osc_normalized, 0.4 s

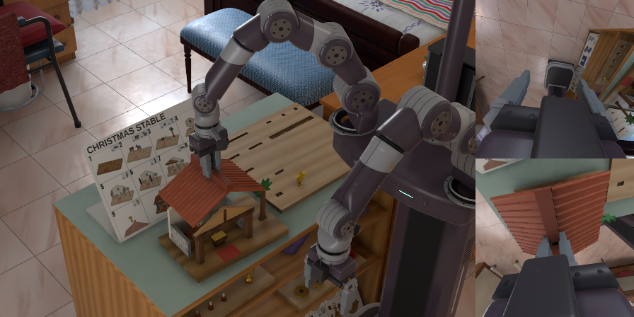R 403 -382 265, 0 8 -100, -100 8 1, 20. L 510 144 293, 0 0 -100, 0 -100 0, 94. Base. Camera 1380 829 1523, -52 -59 -62, -75 66 0

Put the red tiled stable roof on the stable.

[0.044, 0.009, -0.166, 0.000, 0.000, 0.000, 0.99, 0.000, -0.002, 0.000, 0.000, 0.000, 0.000, -1.00, 0.000, 0.000, 0.000]
